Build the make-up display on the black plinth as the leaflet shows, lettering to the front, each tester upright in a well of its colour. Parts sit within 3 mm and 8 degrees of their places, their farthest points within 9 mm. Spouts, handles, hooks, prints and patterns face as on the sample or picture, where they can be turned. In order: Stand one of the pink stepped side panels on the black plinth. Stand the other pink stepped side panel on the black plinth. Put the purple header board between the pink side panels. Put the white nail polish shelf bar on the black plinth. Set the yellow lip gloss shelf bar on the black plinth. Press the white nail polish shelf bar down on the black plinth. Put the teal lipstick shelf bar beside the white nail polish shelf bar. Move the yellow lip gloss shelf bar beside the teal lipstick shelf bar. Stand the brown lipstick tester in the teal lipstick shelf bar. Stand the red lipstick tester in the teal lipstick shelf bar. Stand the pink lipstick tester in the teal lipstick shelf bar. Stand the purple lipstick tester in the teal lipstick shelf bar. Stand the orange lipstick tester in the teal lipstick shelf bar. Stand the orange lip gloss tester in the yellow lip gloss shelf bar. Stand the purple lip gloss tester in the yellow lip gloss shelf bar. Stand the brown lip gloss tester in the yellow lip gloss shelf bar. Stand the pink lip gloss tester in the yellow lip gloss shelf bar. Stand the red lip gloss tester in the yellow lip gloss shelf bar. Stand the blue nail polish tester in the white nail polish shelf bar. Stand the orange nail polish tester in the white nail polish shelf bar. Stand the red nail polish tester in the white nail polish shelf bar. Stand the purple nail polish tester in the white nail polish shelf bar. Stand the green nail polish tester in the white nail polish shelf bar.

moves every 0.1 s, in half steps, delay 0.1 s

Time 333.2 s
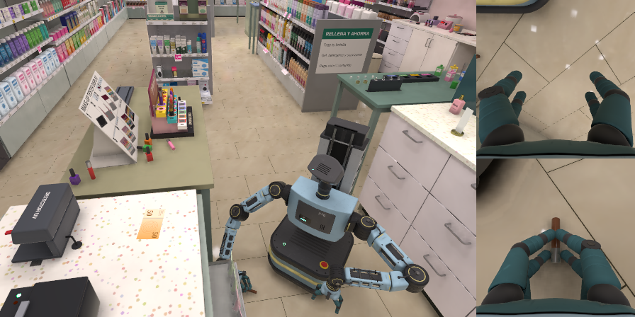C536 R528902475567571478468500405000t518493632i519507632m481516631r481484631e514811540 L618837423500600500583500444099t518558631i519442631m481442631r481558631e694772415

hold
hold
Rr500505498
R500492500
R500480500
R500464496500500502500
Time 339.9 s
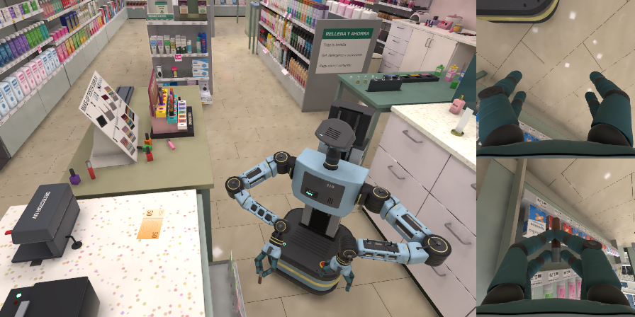C536 R539790431461571441583500444000t518492630i519505630m481515631r481486631e506741516 L618787423500600500583500444099t518558631i519442631m481442631r481558631e694725415

R500442500e500442500 L500442502e498442500
R500440500e500442500 L500440502e498442500
R500440502e500442500 L500440502e498440500
R500442502e500442500 L500442500e498442500
R500442502e500442500 L500442500e498442500
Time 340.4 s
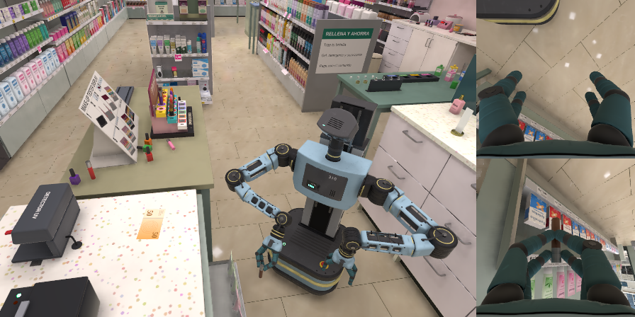C536 R539778431461571441583500444000t518492630i519505630m481515631r481486631e506729516 L618775423500600500583500445099t518558631i519442631m481442631r481558631e694713415

R500440500e500442500 L502442500e498442500
R500440500e500442500 L502440502e498442500
R500438502e500442500 L500438502e500442500
R500440502e500442500 L500440502e498442498
R500442502e500444500 L500442502e498444498
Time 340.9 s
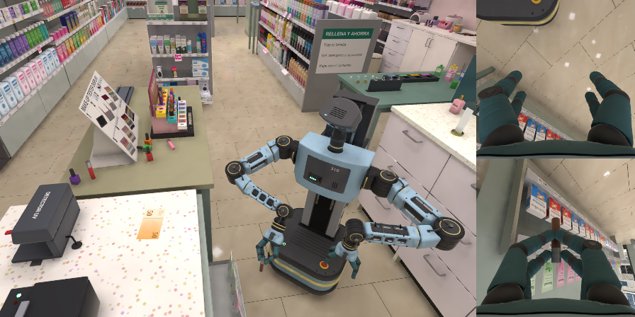C536 R539766431461571441583500444000t518492630i519505630m481515631r481486631e506717516 L618763423500600500583500444099t518558631i519442631m481442631r481558631e694701415

R500444502e500444498 L500444502e498446500
R500446502e500446498 L500446502e498448500
R500448502e500448500 L500448500e498450500
R500448500e500448500 L500448500e498448500
R500446500e502448500 L500446500e498446500
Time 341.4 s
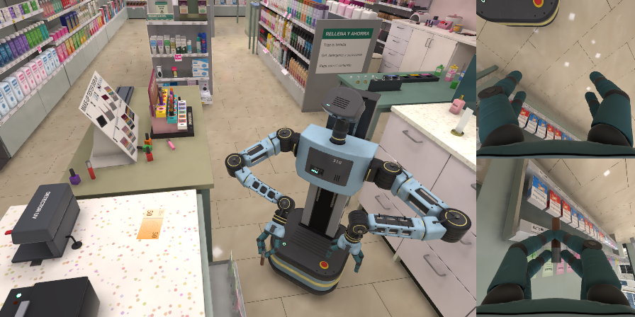C536 R539754431461571441583500444000t518492630i519505630m481515631r481486631e506704516 L618751423500600500583500444099t518558631i519442631m481442631r481558631e694687415

R500444500e500444500 L500444502e498444500
R500444502e500444500 L500444502e498444500
R502448502e500446500 L500448502e498446498
R502454502e502450500 L500454502e498448498
R500462502e502458500 L500462502e498456500
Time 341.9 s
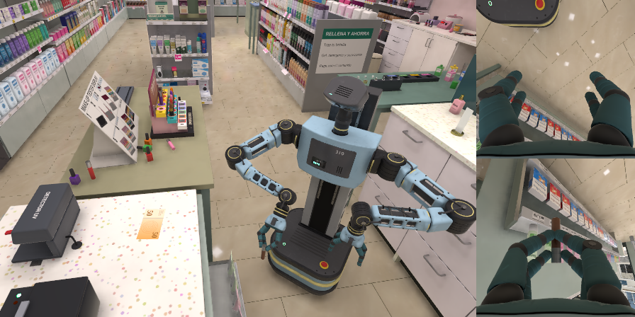C536 R539744431461571441583500444000t518492630i519505630m481515631r481486631e506695516 L618741423500600500583500444099t518558631i519442631m481442631r481558631e694678415

R500472502e500468500 L502472502e498468500
R500480502e500480500 L502480502e498480500
hold
hold
hold
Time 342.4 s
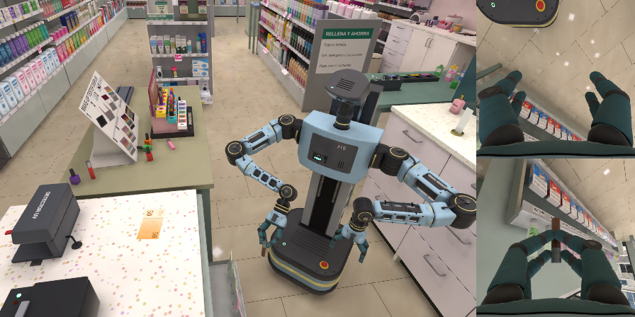C536 R539740431461571441583500444000t518492630i519505630m481515631r481486631e507689516 L618737423500600500583500444099t518558631i519442631m481442631r481558631e694672415

hold
R500496502 L500496502
R500492502e500494500 L500492502e498494498
R500484502e500486500 L500484500e498486498
R500476502e500476498 L500476500e498478498
R500466502e500468498 L500468502e498470498
R500458502e500462500 L500460502e498464500
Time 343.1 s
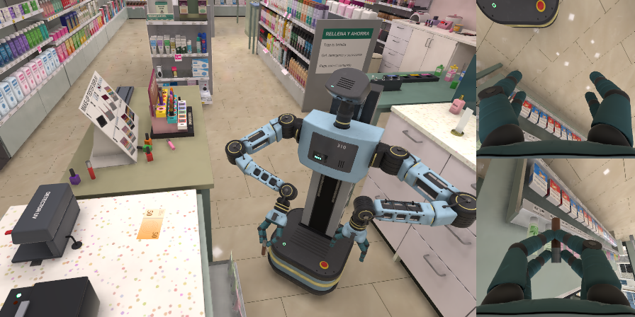C536 R539738431461571441583500444000t518492630i519505630m481515631r481486631e506687516 L618735423500600500583500444099t518558631i519442631m481442631r481558631e694670415

R500450502e500454500 L500450502e498454500
R500444502e500448500 L500444502e498450500
R500436502e500444500 L500436502e498444500
R500438500e500442500 L500438502e498442500
R500436500e500440498 L500436502e498440500
